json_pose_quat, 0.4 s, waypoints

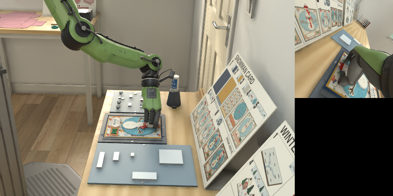R 295 -545 7, -4 -1 -100, -60 -80 3, 18, tips 17 23 107, 17 69 108, 6 44 68, -10 42 60. Base. Camera -407 -1331 645, 58 68 -45, 77 -64 2
{"arm": {"position": [0.295, -0.545, 0.007], "rotation": [0.012, 0.948, -0.317, -0.016], "gripper": 0.018, "thumb": [0.017, 0.023, 0.107], "index": [0.017, 0.069, 0.108], "middle": [0.006, 0.044, 0.068], "ring": [-0.010, 0.042, 0.060]}, "base": [0.000, 0.000, 0.000]}

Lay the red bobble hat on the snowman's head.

{"arm": {"rotation": [0.012, 0.948, -0.317, -0.017], "gripper": 0.023, "thumb": [0.016, 0.019, 0.107], "index": [0.016, 0.073, 0.108], "middle": [0.006, 0.043, 0.068], "ring": [-0.010, 0.042, 0.061]}}
